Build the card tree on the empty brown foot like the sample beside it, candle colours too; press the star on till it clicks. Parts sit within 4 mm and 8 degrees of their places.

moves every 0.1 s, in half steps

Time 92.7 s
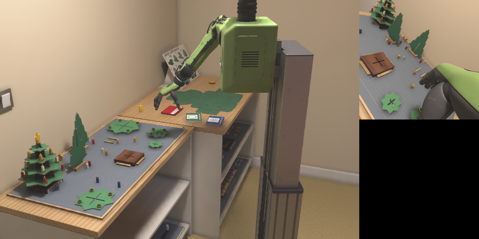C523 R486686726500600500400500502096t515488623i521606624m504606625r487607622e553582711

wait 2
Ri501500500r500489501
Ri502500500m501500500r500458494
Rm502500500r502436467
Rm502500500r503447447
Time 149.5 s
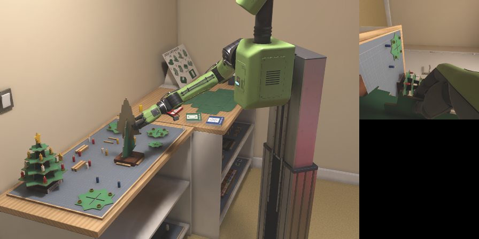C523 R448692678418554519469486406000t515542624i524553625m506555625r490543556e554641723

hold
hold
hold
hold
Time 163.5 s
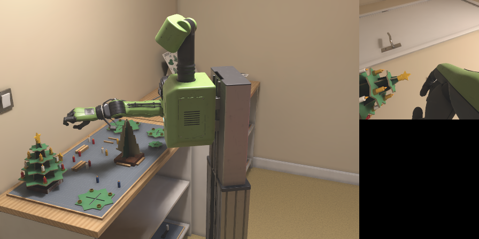C523 R381676648425561526436445446013t517527606i517567608m506544574r490540566e489673695

B500500417
B500500416
B500500416
B500500418
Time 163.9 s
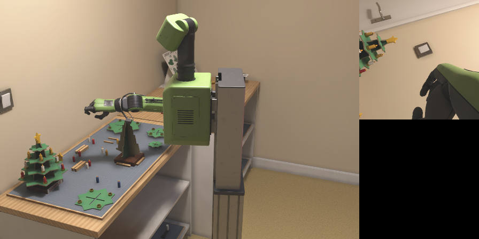C523 R400676679433561543425445463013t517527606i517567608m506544574r490540566e516673698

R500500500 B500500421
B500500426
B500500432
B500500440
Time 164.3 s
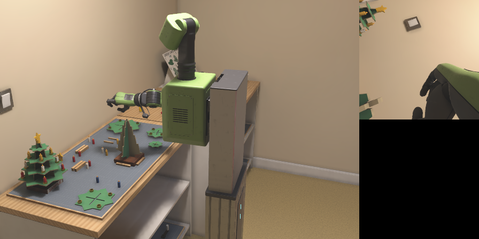C523 R423676702444561556419445480013t517527606i517567608m506544574r490540566e541673697

B500500449
B500500459
R499500497 B500500469
B500500481
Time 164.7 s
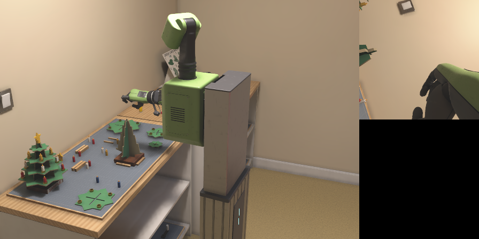C523 R439676713452561563417445490013t517527606i517567608m506544574r490540566e554673693

B500500492
R497500498
hold
hold
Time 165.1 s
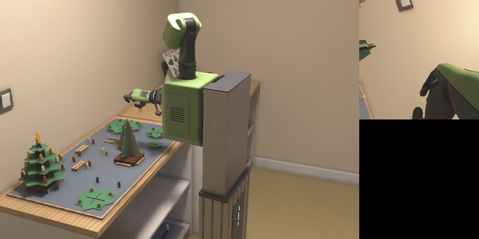C523 R440676714453561564417445491013t517527606i517567608m506544574r490540566e556674692

hold
R499502509500504500500
R497504524497508501500
R496510546495514501500
